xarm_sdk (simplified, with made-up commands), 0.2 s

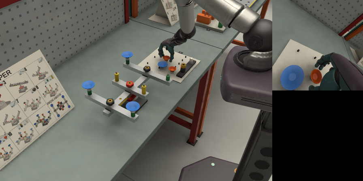R 464 -317 36, 0 0 -100, 87 -50 0, 52, tips 15 14 125, 24 80 125, 6 81 125, -10 40 66, -21 39 60. Base. Camera 165 952 909, 27 -71 -65, -94 -35 0
arm.set_servo_cartesian([463.6, -316.8, 36.3, -179.8, -0.1, 60.2])
arm.set_gripper_position(459)
arm.move_thumb(15.0, 13.5, 124.6)
arm.move_index(23.9, 80.1, 125.4)
arm.move_middle(6.2, 80.6, 125.1)
arm.move_ring(-9.7, 40.2, 66.3)
arm.move_little(-21.5, 39.2, 60.0)
base.move(0.0, 0.0, 0.0)

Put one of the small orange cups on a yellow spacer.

arm.set_servo_cartesian([463.7, -316.8, 22.7, -179.9, -0.2, 60.3])
arm.set_gripper_position(463)
arm.move_thumb(15.1, 13.2, 124.6)
arm.move_index(23.8, 80.6, 125.5)
arm.move_middle(6.2, 80.8, 125.2)
arm.move_ring(-9.6, 40.2, 65.9)
arm.move_little(-21.3, 39.3, 60.1)
base.move(0.0, -0.1, 0.0)
